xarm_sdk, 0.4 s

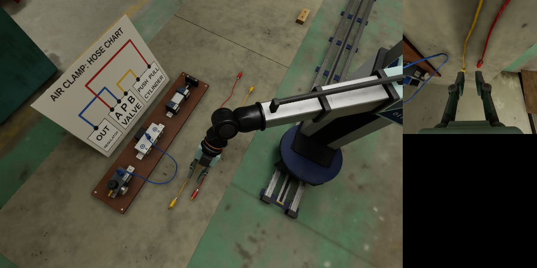R 657 -574 76, 61 -5 -79, -9 99 -13, 24. Base. Camera 773 -520 793, -34 -14 -93, -49 87 4
arm.set_servo_cartesian([657.0, -573.9, 76.2, -170.8, 36.5, -169.4])
arm.set_gripper_position(210)
base.move(0.0, 0.0, 0.0)

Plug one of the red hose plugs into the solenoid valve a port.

arm.set_servo_cartesian([665.4, -545.0, 54.6, -179.8, 45.0, -183.0])
arm.set_gripper_position(215)
